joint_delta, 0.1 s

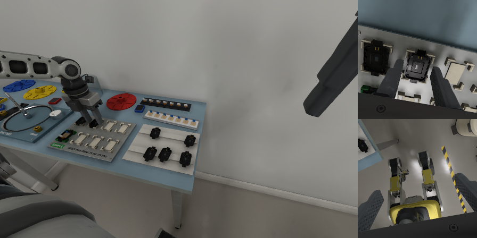R joints 139 34 -88 112 -41 100 -97, 267 -96 334, 0 0 -100, 0 -100 0, 110. L joints -5 106 -18 98 104 -66 15, 342 515 34, 0 0 -100, 20 -98 0, 42. Torso joints 327. Base. Head 25 42. Camera 116 36 407, 67 31 -67, 42 -91 0

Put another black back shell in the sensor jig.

L496512531525504482530500 B500500500
